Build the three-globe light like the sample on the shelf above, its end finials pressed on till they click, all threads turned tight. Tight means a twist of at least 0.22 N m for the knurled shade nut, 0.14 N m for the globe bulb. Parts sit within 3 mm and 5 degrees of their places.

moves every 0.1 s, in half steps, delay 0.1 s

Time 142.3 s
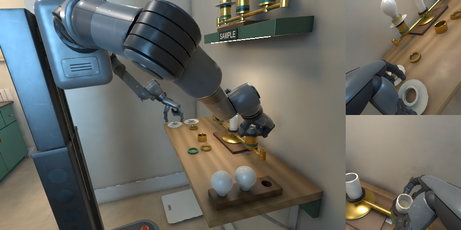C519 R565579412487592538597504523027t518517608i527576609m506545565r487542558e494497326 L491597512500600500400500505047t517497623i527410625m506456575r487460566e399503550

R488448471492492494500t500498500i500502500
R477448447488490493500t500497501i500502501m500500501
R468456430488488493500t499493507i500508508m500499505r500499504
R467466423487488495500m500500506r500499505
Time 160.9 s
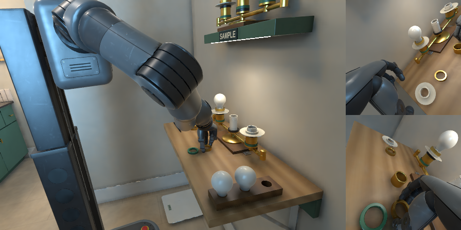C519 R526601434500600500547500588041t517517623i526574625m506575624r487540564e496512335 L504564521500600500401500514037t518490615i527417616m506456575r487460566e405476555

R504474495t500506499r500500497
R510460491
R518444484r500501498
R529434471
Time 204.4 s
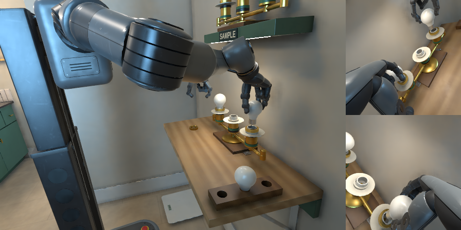C519 R565554413501600500585499553051t518513624i527581624m506580624r486543556e492502326 L524558483497600501402497522038t517491615i527417616m506456575r487460566e435505546

L448504593500494500500
L450508594500494500500
L451510592498496499500
L455512587499496497500
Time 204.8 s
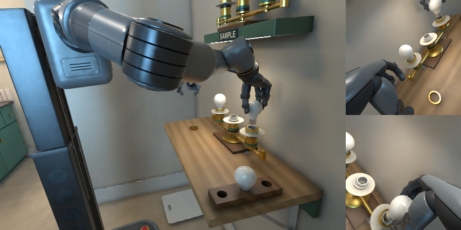C519 R565554413501600500585499553051t518513624i527581624m506580624r486543556e492502326 L512559507498600500402498518038t517491615i527417616m506456575r487460566e412490554

L462516575499494497500r500500501
L471520559501494498500
L480520542500496500500
L491512522500498500500
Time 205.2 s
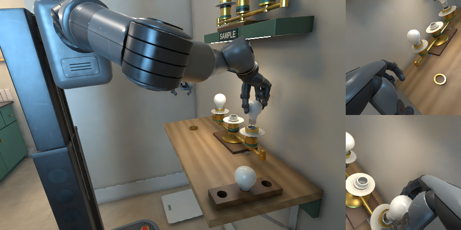C519 R565554413501600500585499553051t518513624i527581624m506580624r486543556e492502326 L505563519500600500401500515038t517491615i527417616m506456575r487460567e404483554

hold
hold
L499500497
hold
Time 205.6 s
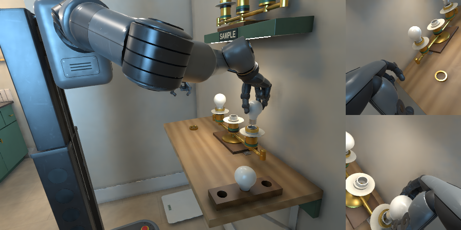C519 R565554413501600500585499553051t518513624i527581624m506580624r486543556e492502326 L505564521500600500401500514038t517491615i527417616m506456575r487460567e402482554

Rt499512499i500494500m500494499
R499502497t499513498i500493500
R497506497m500493499
R497506497
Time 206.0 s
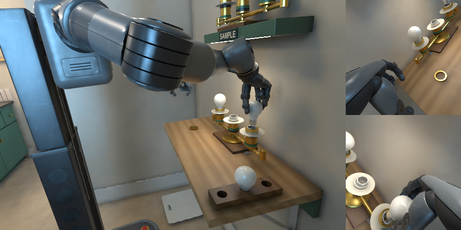C519 R565555412501600500585499553050t516514623i527580625m506581624r486543556e492502325 L505564521500600500401500514038t517491615i527417616m506456575r487460567e402483554

R497506497t502513499
R499508497
R500512500
R499516502
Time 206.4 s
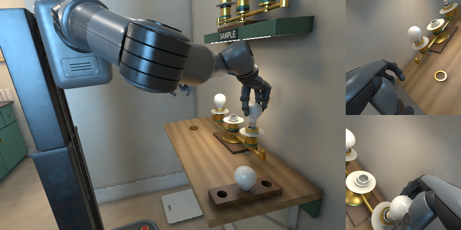C519 R565557412501600500585499553050t517513624i527580625m506580624r486543556e491503325 L505564521500600500401500514038t517491615i527417616m506456575r487460567e402483554

R499516502
R500514500
R500512500500506500500 L500500500
R501508498499542502500
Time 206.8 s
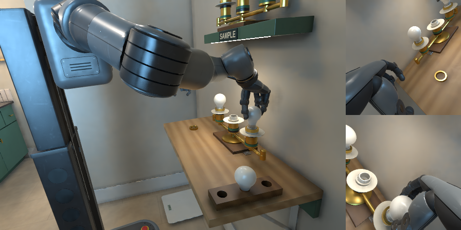C519 R565559413501600500585499553050t517513624i527580625m506580624r486543556e491505326 L505564521500600500401500514038t517491615i527417616m506456575r487460567e402483554

R501508498499580502500
R501506498499598502500e513556551
R501506498497600501500
R501506498498600499500
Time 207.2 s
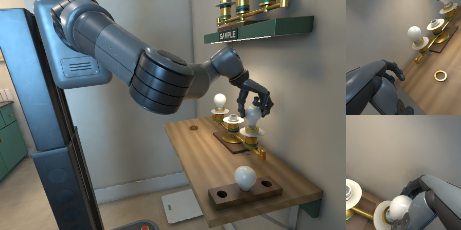C519 R565560412500600501599500488050t517513624i527580625m506580624r486543556e494516336 L504564521500600500401500514038t517491615i527417616m506456575r487460567e402483554

R499504497498594499500
R499504497497560501500
hold
hold
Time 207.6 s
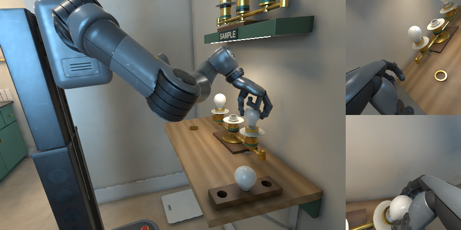C519 R565560412500600500584500446050t517513624i527580625m506580624r486543556e496523348 L505564521500600500401500514038t517491615i527417616m506456575r487460567e402483554

hold
R484492508t500507500i500497500m500497500e504498502
R468484515t499500500i500499500m500500501e502498501 Le502494501
R457484495t499497500i500498500m500498500
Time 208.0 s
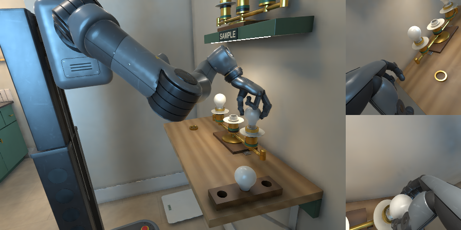C519 R563559413500600500584500445053t517517624i527587625m506586626r486543556e497523348 L506564521500600501401500514038t517491615i527417616m506456575r487460567e403482554

R445488475t500494500i500495500m500496499
R430488486501500498500t500495500i499492500m500498499
R425488514t500495500i499491500m500502499 L490496502
R433490546t500492500i499494501m500507500r500498504 L496500505
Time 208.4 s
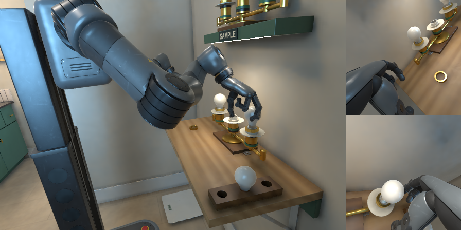C519 R552558408500600500583500444059t517511624i528593625m506582625r486543556e492524342 L505564520500600501401500514038t517491615i527417616m506456575r487460567e403482554

R446500566i500498500r500497506e506518537
R482502579i500502500m500505500r500498507e525512560
R518502581i500502500r500499506
R551500554r500500504 L502498496
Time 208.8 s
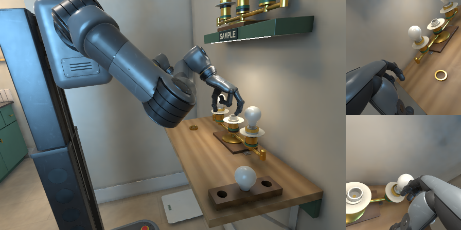C519 R545558424501600500584499445067t517505624i527588625m506589625r487540563e494528351 L504564522500600500401500514038t517491615i527417616m506456575r487460567e402482554

R571500523i500501500r500500503
R575500492 L502498496
R566500471
R546502448e502482464 L501500498
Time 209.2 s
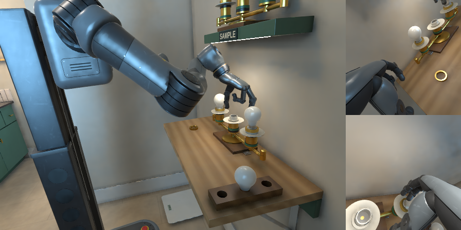C519 R559558428500600500584500446066t517504624i527589625m506585624r487540566e500525360 L505564521500600500401500514038t517491615i527417616m506456575r487460567e402482554

R521504429m500506501e491486444
R491506414m500506501
R462504419m500499500 L496494490
R444502442m500495500
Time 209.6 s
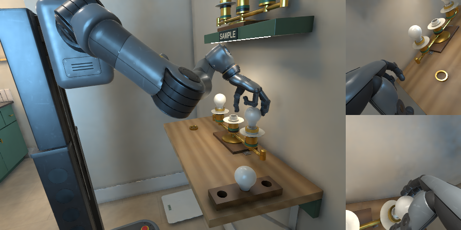C519 R561558413501600500584499446073t517504624i528593624m506593625r487540566e496523347 L505564520500600500401500514038t517491615i527417616m506456575r487460567e403482554

R437502474m500496500 L496500505
R438502509i499493501
R441502538i499492501 L499502508
R446502566i499490501e509518541 L498500504500498500500
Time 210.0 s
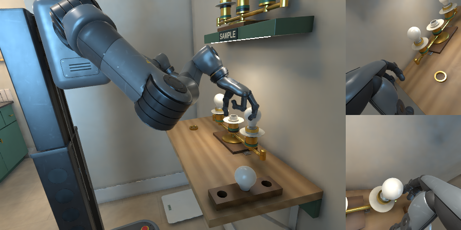C519 R548558411501600499582499443071t517504624i528594624m506589625r487540566e491526344 L505564520500600501401500515038t517491615i527417616m506456575r487460567e403482554

R464502587i499490500
R508504586499496502500i500499500
R545502573i500503500
R568500528 L502500496
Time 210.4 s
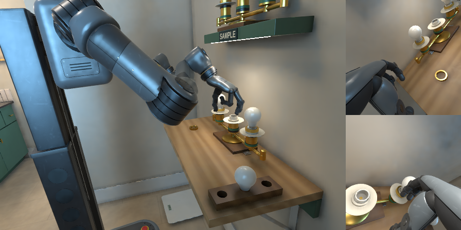C519 R547559428500600499584499446067t517504624i527586625m506589625r487540566e496528355 L504564522500600500401500513038t517491615i527417616m506456575r487460567e402482554

R575500486 L502500494
R567500459e513478479 L502498494500502500500
R551500450e506480466
R523502434m500507500e490490450
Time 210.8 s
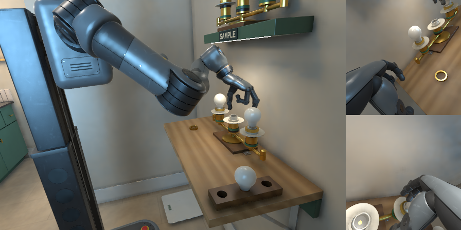C519 R561559427500600501585500447065t517504624i527589625m506582624r487540566e501524359 L505564521500600500401500514038t517491615i527417616m506456575r487460567e402482554

R491504418m500508500e476498438 L500498496
R464504416500506500500e467500434 L498494490
R450502434m500494500
R440502468499502502500m500495500 L496498500
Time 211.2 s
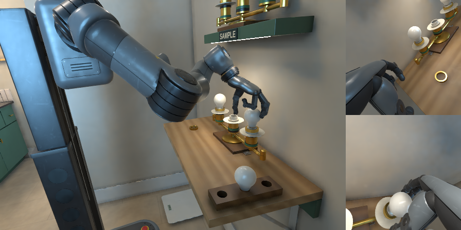C519 R558559410501600501584499445072t517504624i528594624m506592624r487540566e494523344 L505563520500600501401500514038t517491615i527417616m506456575r487460567e403482554

R432502502i499494500 L497502507
R432502532i499493500 L499504508
R442502556i499491500 L498502506500498500500
R471502581502496501500e521516559
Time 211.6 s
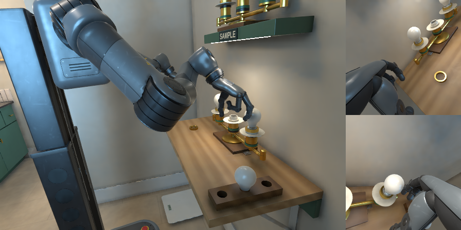C519 R546559413501600500583499444069t517504624i527590624m506589624r487540566e491526343 L505564520500600500401500514038t517491615i527417616m506456575r487460567e403482554

R503502586i500500501
R540500566i500503500
R569500537 L503500499
R577500502 L502500494
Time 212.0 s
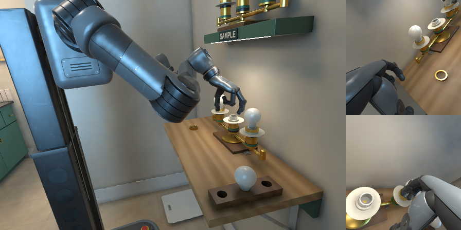C519 R550559430500600500584499446068t517504624i527588625m506589624r487540566e497528358 L504564522500600500401500513038t517491615i527417616m506456575r487460567e402482554

R569502475
R549502449e505482467 L502498496500502500500
R528502434500502500500e494484448
R499502419m500504501 L499498497
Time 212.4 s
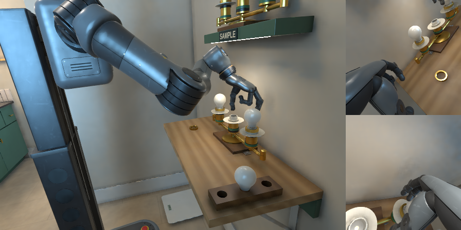C519 R564559426501600501585500447068t517504624i527589624m506588624r487540566e501524358 L505564522500600500401500514038t517491615i527417616m506456575r487460567e402482554

R467502419m500499500 L497496492
R447502435m500495500
R439504459m500495500
R437504500i499493501 L497500507
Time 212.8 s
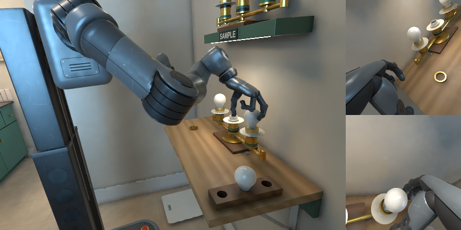C519 R555560409501600500584499445072t517504624i528595624m506590625r487540566e492523343 L505564520500600501401500514038t517491615i527417616m506456575r487460567e403482554

R445502523i499492501
R477502499i499490502 L498502506
R515502469i499485502e492482466 L498502504500498500500
R555504473i499490501
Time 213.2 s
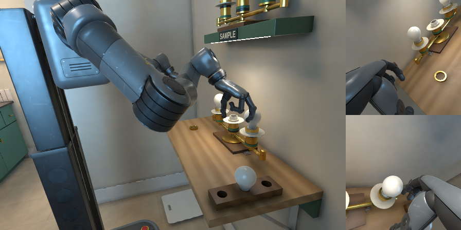C519 R551560407501600500583499445068t517504624i527587625m506589625r487540566e490524340 L504564521500600501401500514038t517491615i527417616m506456575r487460567e402482554

R577502497i500501500
R565506527i500504500 L503500499
R539512542i501505499 L503500499
R516508530
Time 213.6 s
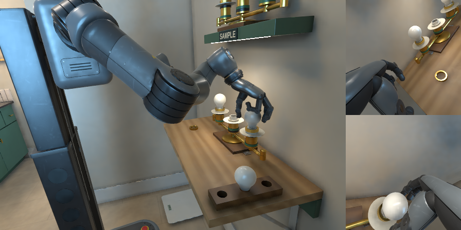C519 R564561410500600500584500445068t517504624i527587625m506589625r487540566e495522345 L505564521500600501401500513038t517491615i527417616m506456575r487460567e402482554

L498500499
L499498497500502500500
hold
hold
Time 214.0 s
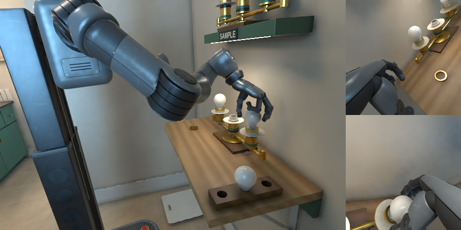C519 R565562413500600500584500446068t517504624i527589624m506589625r487540566e497523349 L504564521500600501401500514038t517491615i527417616m506456575r487460567e402482554

hold
hold
R500500500500454500500t500497500i500503501m500503500
R500500500500410500500e481456416
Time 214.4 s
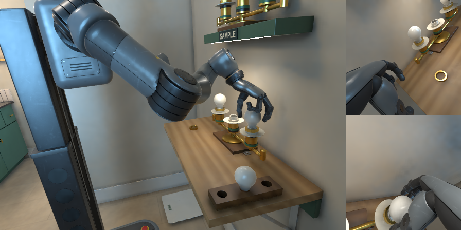C519 R565562413500600500591500458069t517504624i528590625m506590625r487540566e496521345 L505564521500600500401500514038t517491615i527417616m506456575r487460567e403482554

R497500497502394501500t500498500i500502500
R497500497502392501500
R498500499503392499500e484432435
R502498501503400499500
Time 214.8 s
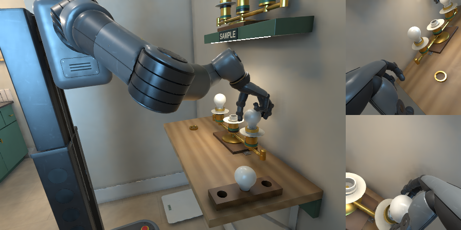C519 R564562412500600499596500526073t517502624i528592625m506592625r487540566e492512331 L505564521500600501401500514038t517491615i527417616m506456575r487460567e403482554

R502496501503438499500
hold
hold
hold
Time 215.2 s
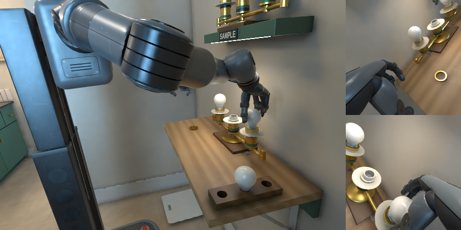C519 R565562413501600500580499560074t517502624i528592625m506592625r487540566e492503326 L505564521500600500401500514038t517491615i527417616m506456575r487460567e403482554

Rt500505500i499494500m500494500
R500498500t500510500i499488500m500489500
R500500500500498500500t500511500i499488500m500488500
Rt500510500i499488500m500488500
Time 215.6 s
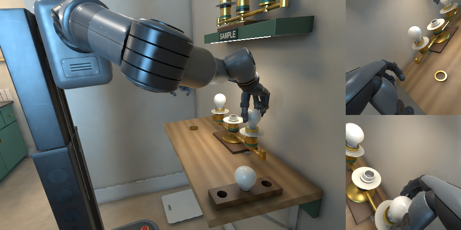C519 R565562413501600500580499560056t517510624i527582625m506583625r487540566e492503326 L505564521500600500401500514038t517491615i527417616m506456575r487460567e403482554

Rt500509500i500495500m500495500
R500500500500508500500t500501500i500499500m500499500
R500500500499540502500t500508500i500497500m500497499r500500498
R500500500499572502500t501514498i500493499m500493498r500500497
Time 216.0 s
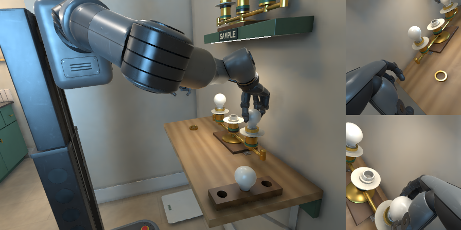C519 R565562413500600500584500555052t516511624i527580625m506580625r487540566e492503326 L505564521500600500401500514038t517491615i527417616m506456575r487460567e403482554

R500500500500588500500t502516498i499492499m500492498
R500498500499592497500t503517498i499490499m500490498r500500497
R500498500498592499500t505517498i499489499m500489498r500500497e521548565
R500498500498586499500
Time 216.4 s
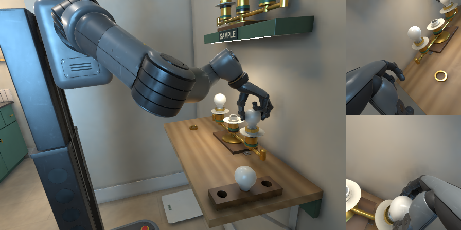C519 R565562413500600501599500484050t513513623i526579625m506579625r487540562e494517337 L505564521500600501401500514038t517491615i527417616m506456575r487460567e403482554

R497496501498554499500t507517498m500490498r500500497
hold
hold
Rt508518498r500501498
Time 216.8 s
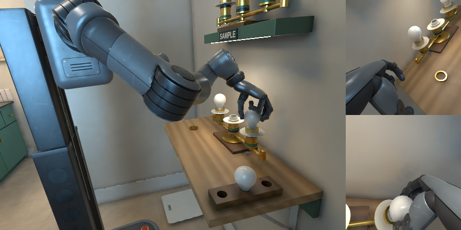C519 R565562412500600500592500462049t513513623i526579625m506579625r487540559e495521343 L505564521500600500401500514038t517491615i527417616m506456575r487460567e403482554

R497496501500508500500
R499496502500540500500
R499496502500570500500t508518498r500501498
R498494506498552499500e515514552
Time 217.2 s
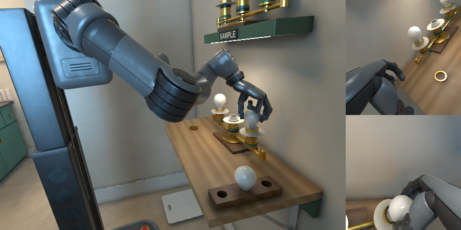C519 R565562412501600501579500439049t515513624i526579625m506578625r487542558e497524350 L505564521500600501401500514038t517491615i527417616m506456575r487460567e403482554

R498496504497520501500
hold
hold
R497486501t506513499i499492499m500492499r500501500
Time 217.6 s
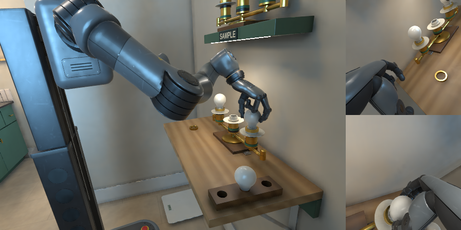C519 R565562412500600500574500433049t516513624i526579625m506579625r487542556e498524352 L505564521500600500401500514038t517491615i527417616m506456575r487460567e403482554

R497474501t502505500i500497500m500497500r500501500
R492452499501492498500t499500500i500501500m500501500r500499500 L497500501
R480432500501480498500t498499500i500501500r500499500
R460440514500470500500t498495500i500505500m500505500r500499502
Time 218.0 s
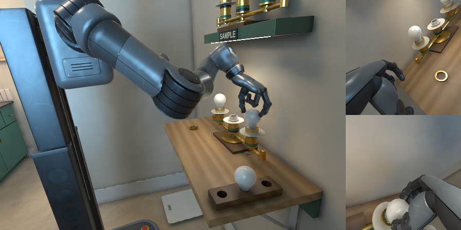C519 R563554413501600500579500439049t516514624i526579625m506579625r487542556e498522350 L505564521500600500401500514038t517491615i527417616m506456575r487460567e403482554

R445450533500466500500t500491500i501509500m500509500r500499505
R439474553499464502500t501490500i501511500m500511500r500498506e503496499
R437496567499464502500r500498506e504500510
R439510574500464500500r500500505e503508519
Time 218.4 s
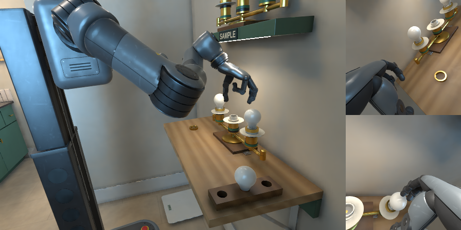C519 R550547423501600500593499462070t517503624i527590625m506590625r487540562e499521349 L505564521500600501401500514038t517491615i527417616m506456575r487460567e403482554

R441520575500464500500r500500504e503512523
R443526574502464501500e503512525
R447532575502462501500e504510528
R451538575500462500500r500500501
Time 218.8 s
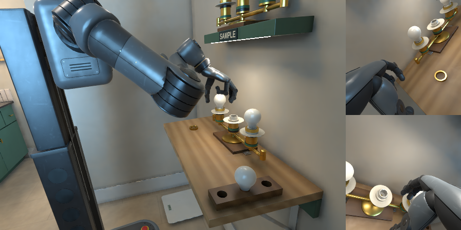C519 R538553440501600500599499490073t517502624i528591625m506591625r487540566e500523355 L505564521500600501401500514038t517491615i527417616m506456575r487460567e403482554

R453540576500464500500
R454542574502464501500
R457546573502464501500
R459550572502464501500e503506534
